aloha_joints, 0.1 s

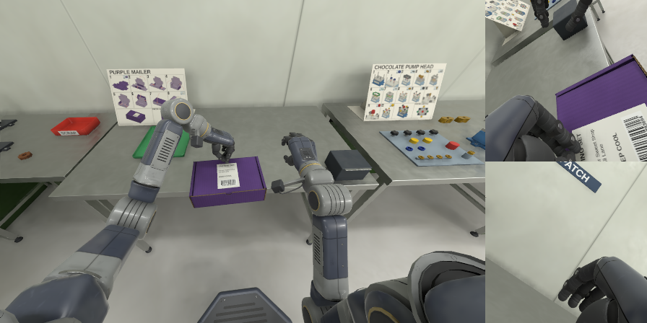R joints -2 7 3 131 2 -53 0, 517 -199 966, 74 1 -67, 67 -2 74, 32, tips 15 23 124, 21 70 125, 4 71 125, -13 72 121, -27 73 109. L joints 7 62 -31 72 60 -96 -36, 553 12 909, 0 -1 -100, -27 96 -1, 0, tips 13 -42 121, 23 -50 126, 3 -51 126, -13 -51 122, -27 -52 109. Torso joints 465. Base. Head -6 45. Camera 115 -9 1329, 71 -7 -70, -10 -99 0
[0.127, 1.090, -0.543, 1.251, 1.040, -1.676, -0.623, 0.00, 0.013, -0.042, 0.121, 0.023, -0.050, 0.126, 0.003, -0.051, 0.126, -0.013, -0.051, 0.122, -0.027, -0.052, 0.109, -0.035, 0.130, 0.060, 2.279, 0.028, -0.923, -0.001, 0.34, 0.015, 0.023, 0.124, 0.021, 0.070, 0.125, 0.004, 0.071, 0.125, -0.013, 0.072, 0.121, -0.027, 0.073, 0.109, 0.465, 0.000, 0.000, 0.000, -0.102, 0.779]

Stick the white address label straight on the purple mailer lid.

[0.169, 1.129, -0.539, 1.271, 1.083, -1.724, -0.612, 0.01, 0.013, -0.036, 0.123, 0.023, -0.057, 0.127, 0.002, -0.056, 0.126, -0.013, -0.056, 0.122, -0.028, -0.058, 0.109, 0.003, 0.152, 0.084, 2.275, 0.105, -0.947, -0.056, 0.34, 0.015, 0.024, 0.124, 0.021, 0.070, 0.126, 0.004, 0.071, 0.125, -0.013, 0.072, 0.121, -0.027, 0.074, 0.109, 0.464, 0.000, 0.000, 0.000, -0.100, 0.778]
